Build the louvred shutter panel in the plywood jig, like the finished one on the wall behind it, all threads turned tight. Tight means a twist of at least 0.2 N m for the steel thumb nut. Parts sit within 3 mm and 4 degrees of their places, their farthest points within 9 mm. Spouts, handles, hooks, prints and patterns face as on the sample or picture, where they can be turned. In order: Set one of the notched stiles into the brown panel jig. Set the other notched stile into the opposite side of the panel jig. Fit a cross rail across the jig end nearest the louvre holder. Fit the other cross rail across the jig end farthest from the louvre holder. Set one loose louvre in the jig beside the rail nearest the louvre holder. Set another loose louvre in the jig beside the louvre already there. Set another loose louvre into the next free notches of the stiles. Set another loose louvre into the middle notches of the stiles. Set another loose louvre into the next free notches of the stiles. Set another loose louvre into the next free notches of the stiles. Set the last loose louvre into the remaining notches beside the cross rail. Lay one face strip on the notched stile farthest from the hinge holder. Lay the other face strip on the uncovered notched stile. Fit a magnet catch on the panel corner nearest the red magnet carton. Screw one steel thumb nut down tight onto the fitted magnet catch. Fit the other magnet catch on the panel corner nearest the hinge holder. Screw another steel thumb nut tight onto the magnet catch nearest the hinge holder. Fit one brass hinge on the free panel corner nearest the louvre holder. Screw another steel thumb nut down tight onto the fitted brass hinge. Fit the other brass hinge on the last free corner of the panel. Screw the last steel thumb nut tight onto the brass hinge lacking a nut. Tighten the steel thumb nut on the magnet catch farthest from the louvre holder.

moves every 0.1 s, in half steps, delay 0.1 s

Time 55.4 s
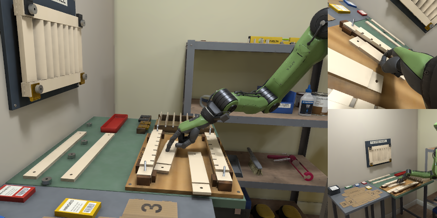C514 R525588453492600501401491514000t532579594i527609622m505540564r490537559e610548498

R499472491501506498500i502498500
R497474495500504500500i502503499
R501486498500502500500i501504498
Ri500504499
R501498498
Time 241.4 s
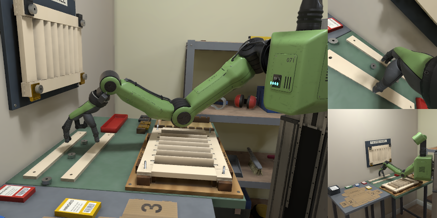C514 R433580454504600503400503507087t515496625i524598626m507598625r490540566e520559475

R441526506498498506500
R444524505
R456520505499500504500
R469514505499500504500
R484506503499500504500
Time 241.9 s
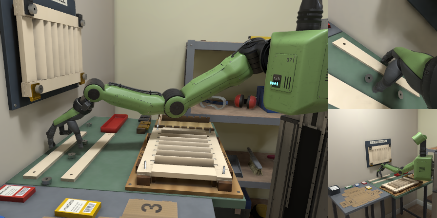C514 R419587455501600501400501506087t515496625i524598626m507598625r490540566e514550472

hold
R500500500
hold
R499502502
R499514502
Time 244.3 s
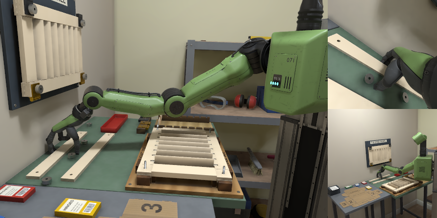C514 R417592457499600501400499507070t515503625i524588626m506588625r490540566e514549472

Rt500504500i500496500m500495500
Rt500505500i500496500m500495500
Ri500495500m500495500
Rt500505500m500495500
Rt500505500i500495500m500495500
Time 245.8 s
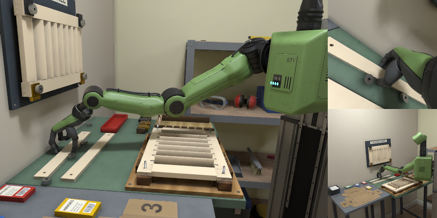C514 R417592456499600501400499507040t515515625i524572626m506568626r490540566e513549472

Ri500493500
Ri500492499
Rt501513498i499493498m500494498r500500499
Rt502526495i498488496m499488496r500500497
Rt503535490i497484494m499485494
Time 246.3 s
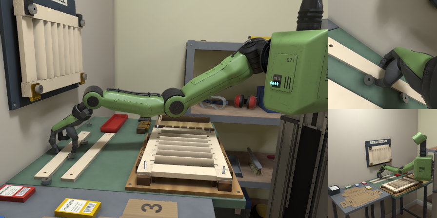C514 R417592457499600501400499507037t515515624i525566626m506568625r490540566e514549473

Rt503533491r500500497
Rt503534490i497482494m500485494r500500497
Rt503533491
Rr500500497
hold
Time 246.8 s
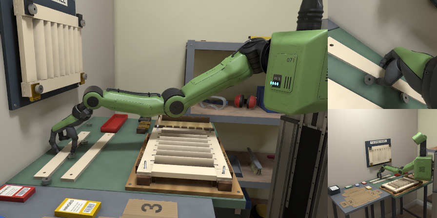C514 R417592456499600501400499507034t515518624i524566626m507567625r490540561e514549472

R502502501r500501497
R502494501
R504480499501500503500
R511454499501500503500t504533490r500501498
R524434497
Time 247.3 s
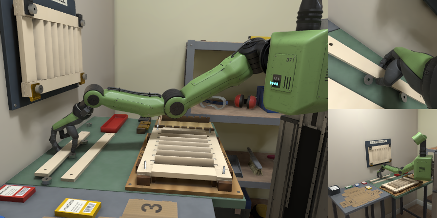C514 R418590456499600501400499506034t514518624i524566626m507567625r490541558e514550473

R539422496501502498500
R552422496501504496500r500502499
R556424495
R556426495501502498500
R547440498500504500500
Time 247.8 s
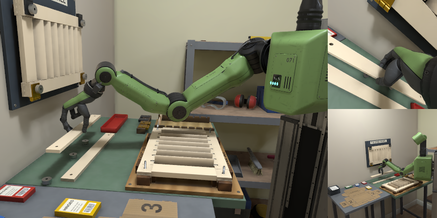C514 R430569455500600502400499509034t515518624i524566626m507567625r490544555e516554475

R534458500
R517478499
R504492499
R498498499500500500500
hold
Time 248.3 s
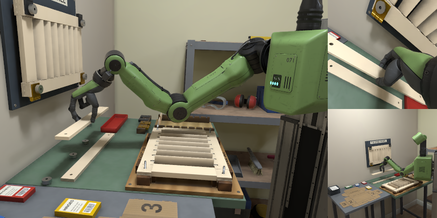C514 R436562455500600502401499510034t515518624i524566626m507567625r490544555e517555476

B500500499
B500500492
B500500477
R501498503 B500500460
B500500446
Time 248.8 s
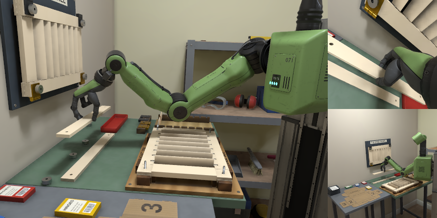C514 R437562463500600502401499514034t515518624i524566626m507567625r490544555e518555479

B500500437
R502500501 B500500432
B500500431
B500500434
B500500441
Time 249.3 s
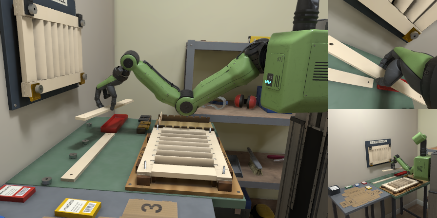C514 R446562507500600502408499538034t515518624i524566626m507567625r490544555e528555502

B500500453
B500500467
R499498497 B499500483
R499498497 B497500496
B491500504
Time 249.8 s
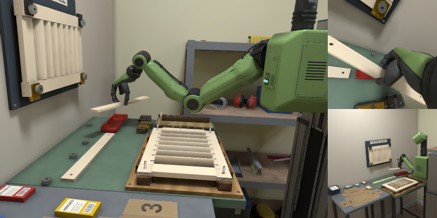C514 R456562529500600502413499550034t515518624i524566626m507567625r490544555e538555515

B482500506
B472500508
R506496500 B463500509
B455499511
B448499513
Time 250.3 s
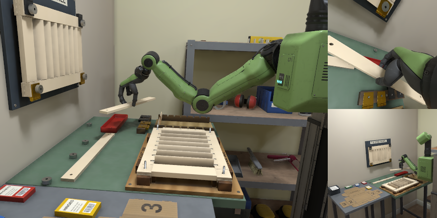C514 R467562525500600502412499547034t515518624i524566626m507567625r490544555e548555514

B443499514
B438499514
B434499516
B432499517
B431499518
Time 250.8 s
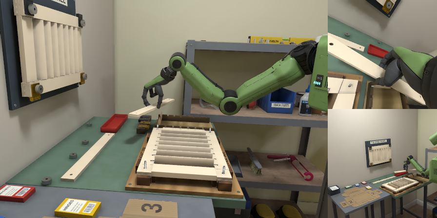C514 R496562518500600502409499542034t515518624i524566626m507567625r490544555e576555511

R500498500 B431499518
B432499518
B436499517
B440499516
B445499514
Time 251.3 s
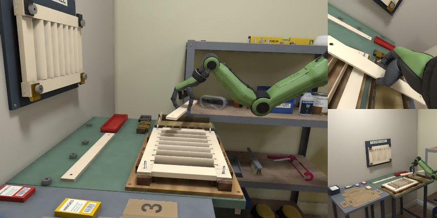C514 R528562511500600502407499536034t515518624i524566626m507567625r490544555e609555510

B450499512
B458500510
B466500508
B475500507
B484500506
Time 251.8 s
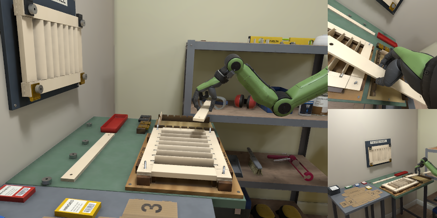C514 R549561509499600502405499532034t515518624i524566626m507567625r490544555e631555511

hold
B498500507
B497500518
B494500534
R503496497 B491499546
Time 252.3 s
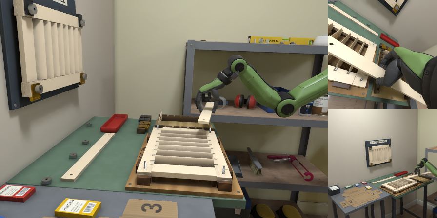C514 R550562503500600502404499528034t515518624i524566626m507567625r490544555e634555509

B489499557
R501500498i498483495m498484494 B488499564
R500500500 B487499570
R501500498500500500500 B486499572
B486499573
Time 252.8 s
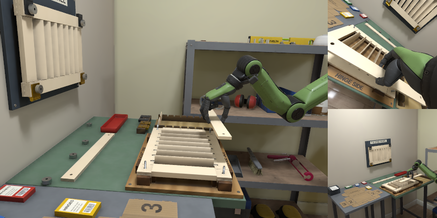C514 R551562461499600501400499505034t515518624i524567626m505567625r490544555e631555489

B486499572
B487499566
R499498502 B489499558
B491499549
B493499538
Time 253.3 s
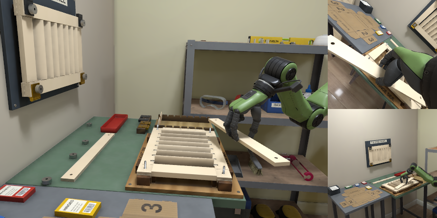C514 R563562420499600501402499480034t515518624i524567626m505567625r490544555e634555466

R500500500 B496499524
R499500502 B499500510
R499500504
hold
hold
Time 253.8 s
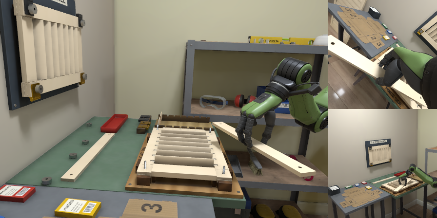C514 R567562411499600501403499475034t515518624i524567626m505567625r490544555e636555459

hold
R500496500500500500500
R500486500e500486500
R500468500e500468500
R502454501e500456500
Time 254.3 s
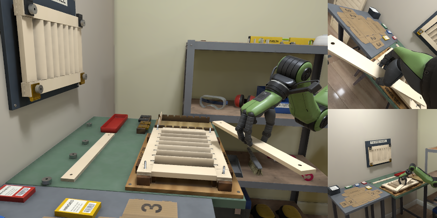C514 R567560411499600501403499475034t515518624i524567626m505567625r490544555e636554459

R502446501t502533490e498452499
R500446500e497452497
R500456500e498458499
R500462500e500462500
R500462500e500462500
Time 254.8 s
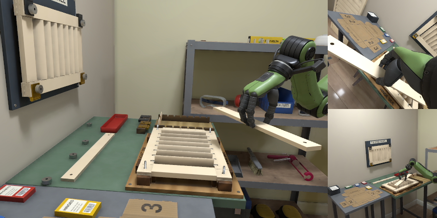C514 R567546411499600501403499475034t515518624i524567626m505567625r490544555e635541458

R500462500e500462500
R502470501e503466503
R502484501e505478504
hold
hold
